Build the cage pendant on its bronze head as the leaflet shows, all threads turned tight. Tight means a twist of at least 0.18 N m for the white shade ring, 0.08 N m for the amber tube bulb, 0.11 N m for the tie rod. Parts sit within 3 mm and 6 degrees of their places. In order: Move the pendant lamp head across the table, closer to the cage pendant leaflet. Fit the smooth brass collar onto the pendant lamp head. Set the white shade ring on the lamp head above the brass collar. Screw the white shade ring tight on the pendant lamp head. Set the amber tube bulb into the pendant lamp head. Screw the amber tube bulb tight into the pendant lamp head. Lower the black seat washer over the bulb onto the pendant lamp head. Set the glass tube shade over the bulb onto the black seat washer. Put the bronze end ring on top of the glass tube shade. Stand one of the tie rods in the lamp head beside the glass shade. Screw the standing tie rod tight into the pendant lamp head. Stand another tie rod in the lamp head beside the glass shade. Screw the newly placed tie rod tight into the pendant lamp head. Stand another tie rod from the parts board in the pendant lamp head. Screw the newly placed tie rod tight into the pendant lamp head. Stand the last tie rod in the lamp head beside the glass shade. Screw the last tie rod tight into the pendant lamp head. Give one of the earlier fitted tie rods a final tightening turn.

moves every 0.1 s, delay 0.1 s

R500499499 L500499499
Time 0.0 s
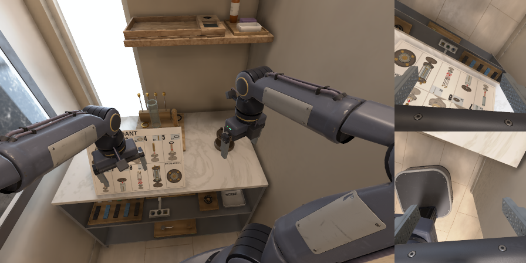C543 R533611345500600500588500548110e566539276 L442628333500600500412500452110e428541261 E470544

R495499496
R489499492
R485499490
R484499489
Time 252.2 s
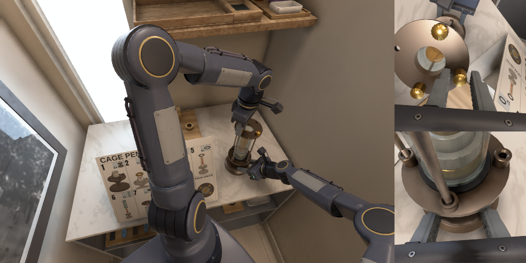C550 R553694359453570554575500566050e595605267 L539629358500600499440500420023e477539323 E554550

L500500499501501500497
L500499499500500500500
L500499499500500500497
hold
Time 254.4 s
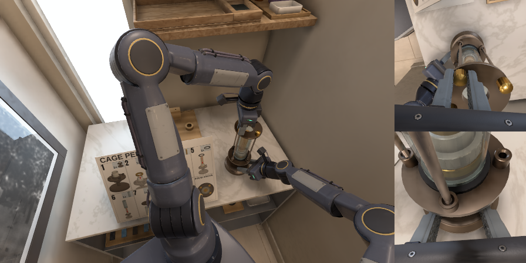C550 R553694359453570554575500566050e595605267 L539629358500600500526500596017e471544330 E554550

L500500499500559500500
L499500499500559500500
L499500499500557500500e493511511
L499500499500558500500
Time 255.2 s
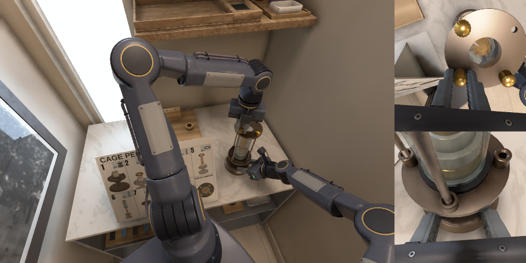C550 R553694359453570554575500566050e595605267 L539629358500600500594500467017e466552338 E554550

L500500499500557500500e492521517
L500500499500545500500
L500500499499521500500
L500500499500506500500
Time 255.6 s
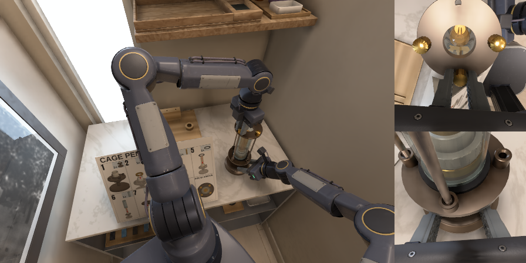C550 R553694359453570554575500566050e595605267 L539629358500600500541500409017e463560345 E554550

hold
hold
L500499499500500500510
L500499499500500500509
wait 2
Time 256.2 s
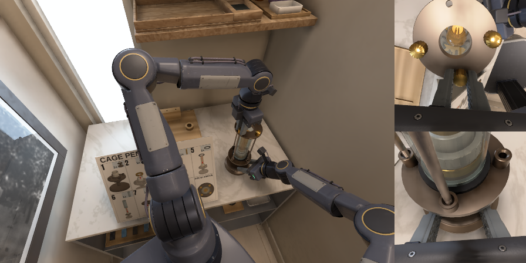C550 R553694359453570554575500566050e595605267 L539629358499600500536500407017e463560345 E554550

hold
hold
L499500498500487500500
L499500498500463500500
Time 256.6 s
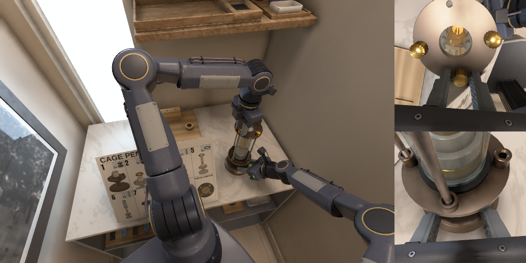C550 R553694359453570554575500566050e595605267 L539629358500600500539500408026e463560345 E554550

L500499499500448500500
L500499499500442500500
L500499499501442500500e507485487
L500499499501442500500
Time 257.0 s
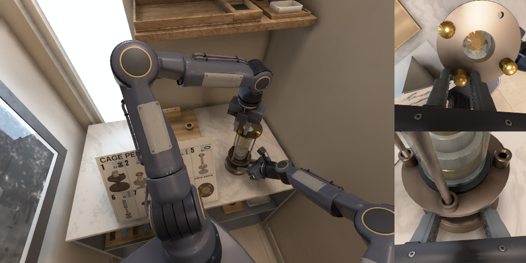C550 R553694359453570554575500566050e595605267 L539630358500600499592500461026e465553339 E554550

L500499499500443500500
L500499499500441500500
L500499499500441500500
L500499499500442500500e506493492
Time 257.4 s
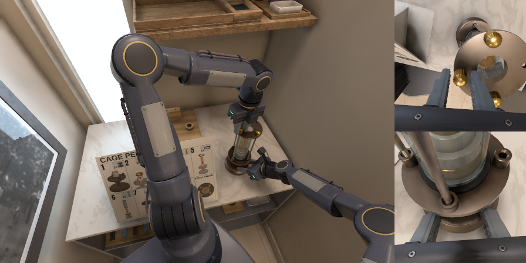C550 R553694359453570554575500566050e595605267 L539630358500600500589500546026e469547334 E554550

L500499499500443500500
L499500499500443500500
L499499499500442500500
L500499499500442501500
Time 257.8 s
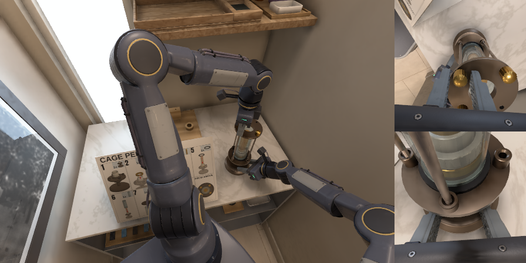C550 R553694359453570554575500566050e595605267 L539630358500600499522500598026e471544329 E554550

L500499499500442501500e504497498
L500500499500441500500
L500500499501442500500
L500499498501442500500
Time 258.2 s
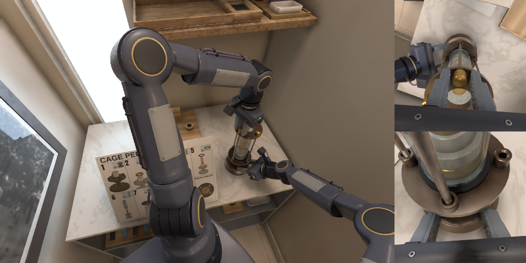C550 R553694359453570554575500566050e595605267 L539630358500600500438500579026e473542327 E554550

L500499499500442500500
L500499499500442500500
L500499499500443500500e501499499
L499499499500443500500
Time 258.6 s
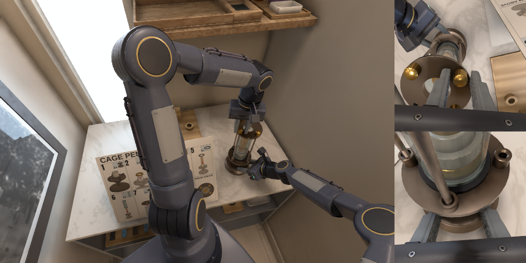C550 R553694359453570554575500566050e595605267 L539630358500600500400500504026e475540325 E554550

L499500499500441500500
L500500499500443500500
L500499499500455500497
L500499499501479500497
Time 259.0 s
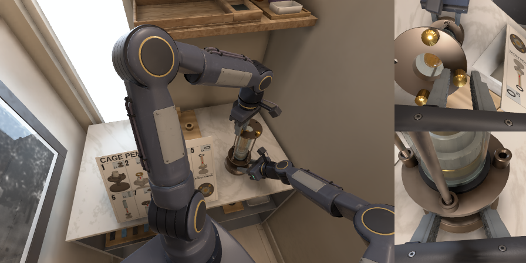C550 R553694359453570554575500566050e595605267 L539630358500600499436499423026e477539323 E554550

L500499499501495500497
L500499499500500500497
L500499499500500500497
hold
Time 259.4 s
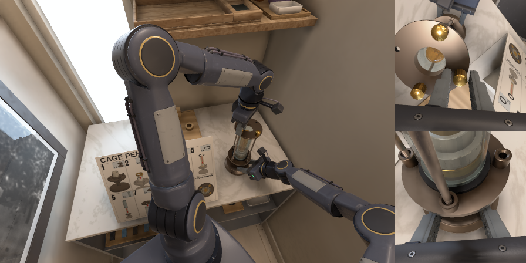C550 R553694359453570554575500566050e595605267 L539630358500600500440500420020e477539323 E554550

L500500499500500500497
hold
L499499499500500500497
hold
L499499499500514500497
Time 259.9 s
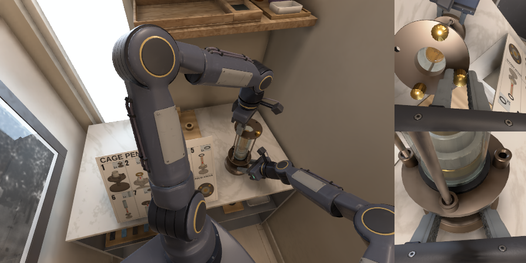C550 R553694359453570554575500566050e595605267 L539630358500600500440500420017e477539323 E554550

L500499499500537500497
L500499499500553500497
L500499499500558500497e495504505
L500499499500557500497
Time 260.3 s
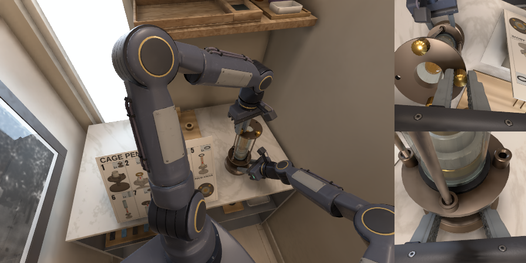C550 R553694359453570554575500566050e595605267 L539630358500600500403500477017e476540324 E554550

L499499499500557500497
L500499499500559500497
L500500499500559500497
L500499499500558500497e495505507
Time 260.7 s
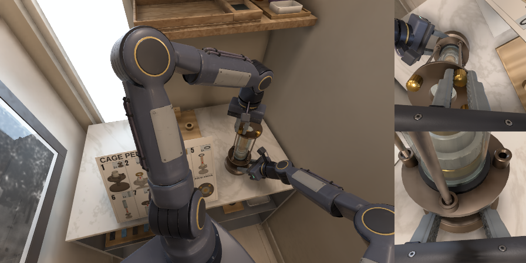C550 R553694359453570554575500566050e595605267 L539630358500600500414500551017e475541325 E554550

L500499499500557500497
L500499499500557500500
L500499499500558500497
L500500499500559500497e495506508
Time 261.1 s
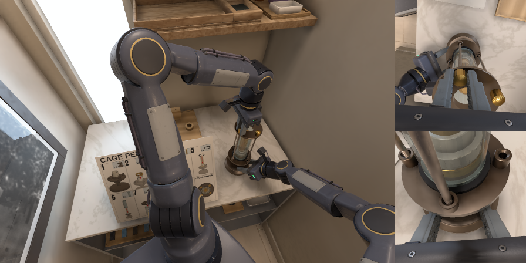C550 R553694359453570554575500566050e595605267 L539630358500600500494500600017e472543328 E554550

L500500499500558500500
L500500499500559500500
L500500498500558500500e493508509
L500500499500559500500
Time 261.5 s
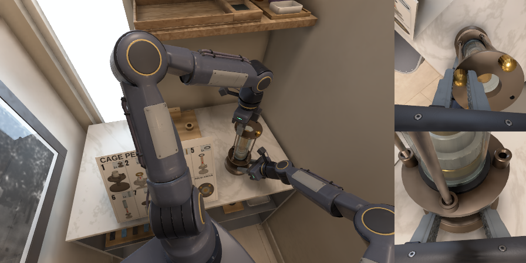C550 R553694359453570554575500566050e595605267 L539630358500600500565500576017e471545331 E554550

L500500499500558500497
L500500498500557500500e492512512
L500500498500557500500
L499500498499558500500
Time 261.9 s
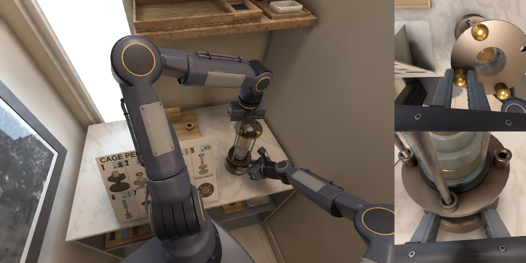C550 R553694359453570554575500566050e595605267 L539630358500600500599500487017e467550336 E554550

L500500498499557500500
L500500498500558500500e492519517
L500500499500557500500
L500499499500546500500
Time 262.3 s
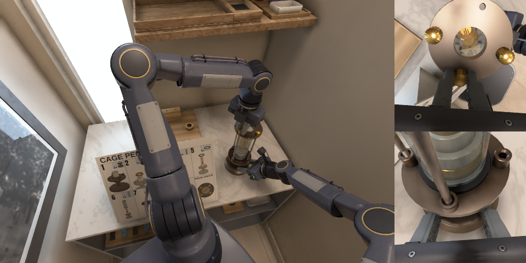C550 R553694359453570554575500566050e595605267 L539630358500600500563500423017e464556341 E554550

L499499499500523500500
hold
hold
L500499499500499500510
